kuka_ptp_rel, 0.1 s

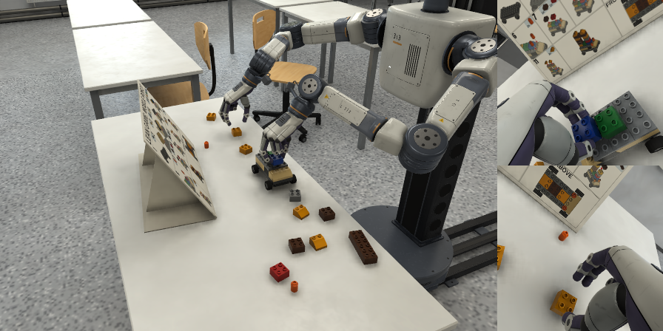R joints 69 57 -77 104 46 -67 60, 600 -281 822, 0 0 -100, 99 -11 0, 44, tips 15 17 124, 24 76 125, 6 76 125, -10 40 66, -22 39 60. L joints 63 23 -64 98 33 -89 61, 605 49 849, 0 0 -100, -100 1 0, 25, tips 15 -27 124, 24 -68 125, 6 -68 125, -10 -42 57, -22 -41 51. Torso joints 601. Base. Camera 1066 959 1455, -32 -78 -53, -92 39 -2

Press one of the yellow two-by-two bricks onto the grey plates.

R: GRIP(43.8)
L: GRIP(10.8)
